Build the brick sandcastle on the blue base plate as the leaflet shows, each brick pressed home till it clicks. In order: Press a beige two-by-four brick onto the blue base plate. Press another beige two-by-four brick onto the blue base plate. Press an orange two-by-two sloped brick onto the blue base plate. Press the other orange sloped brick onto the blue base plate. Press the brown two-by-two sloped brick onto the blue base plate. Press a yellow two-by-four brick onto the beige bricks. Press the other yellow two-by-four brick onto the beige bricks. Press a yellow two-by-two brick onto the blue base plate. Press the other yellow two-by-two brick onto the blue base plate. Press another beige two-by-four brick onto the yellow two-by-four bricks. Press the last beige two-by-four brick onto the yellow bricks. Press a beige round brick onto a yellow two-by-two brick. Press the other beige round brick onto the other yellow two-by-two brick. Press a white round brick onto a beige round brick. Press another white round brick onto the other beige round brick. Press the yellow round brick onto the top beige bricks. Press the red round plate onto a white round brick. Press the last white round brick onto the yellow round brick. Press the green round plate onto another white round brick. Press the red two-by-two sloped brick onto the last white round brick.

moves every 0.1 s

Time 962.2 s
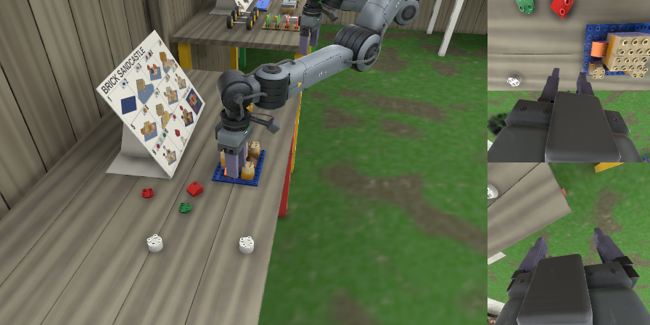C538 R562633591500600500548500587094e651600609 L497645422500600500538500592037e573585474

B517557518
B517560519
B518561520
B518561519
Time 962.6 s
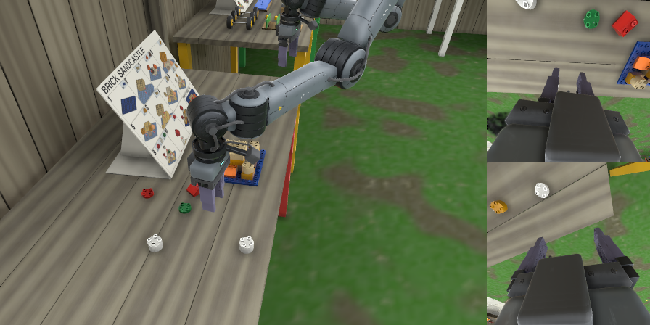C538 R542633568500600500544500590094e628600589 L487645397500600500533500594037e558585450

B517558518
B516553517
B514547516
B512539513
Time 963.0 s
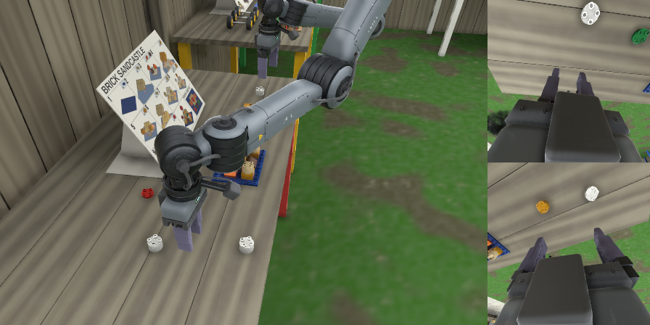C538 R522633542500600500538500592094e608599570 L476644367500600500528500596037e546585427

B509530510
B506520506
B503509503
hold
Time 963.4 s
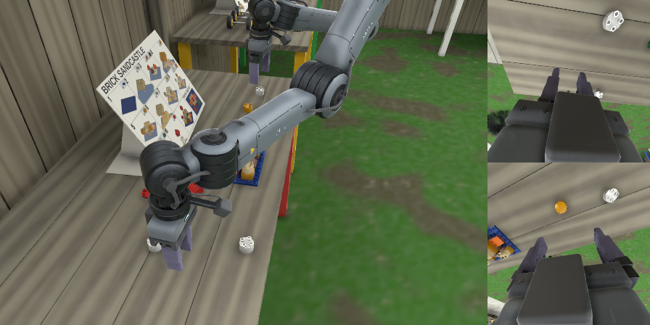C538 R516633534500600500537500593094e600599562 L474644359500600500526500597037e541585417

hold
hold
hold
hold
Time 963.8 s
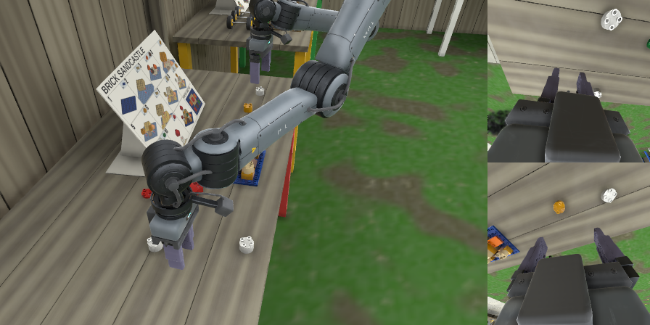C538 R517633535500600500537500593094e601600562 L474645360500600500526500597037e542585418

hold
hold
hold
L495505505500500500511
